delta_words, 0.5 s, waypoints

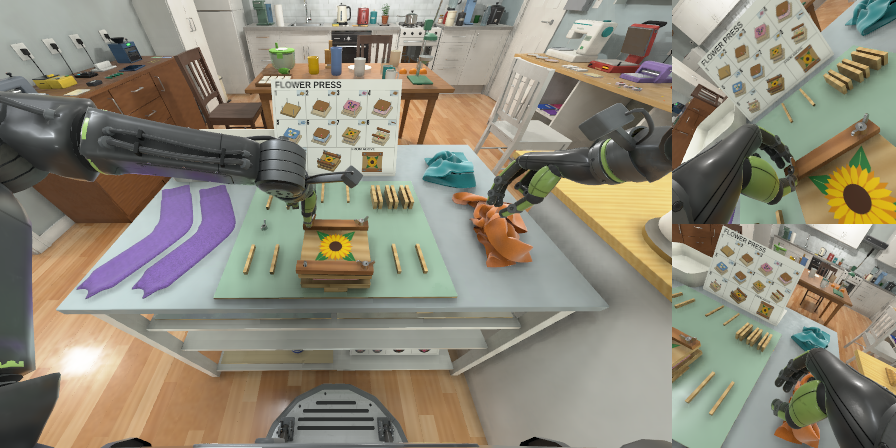R 309 276 316, -26 97 -1, -1 0 100, 16, tips 15 31 124, 24 62 126, 6 62 125, -10 40 66, -22 39 59. L -65 365 376, -1 100 0, 2 0 -100, 17, tips 17 -31 125, 24 -63 126, 6 -62 126, -10 -40 66, -22 -39 60. Base. Head 0 46. Camera 1258, 0 72 70, 100 0 0

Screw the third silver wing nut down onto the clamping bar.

R right 0t501501500i500501499m500500500r500500500l500500500 L right 2 down 1 away 3 cw 50 close 1t498500500i500500499r500500500l500500500 B500500500 E500500
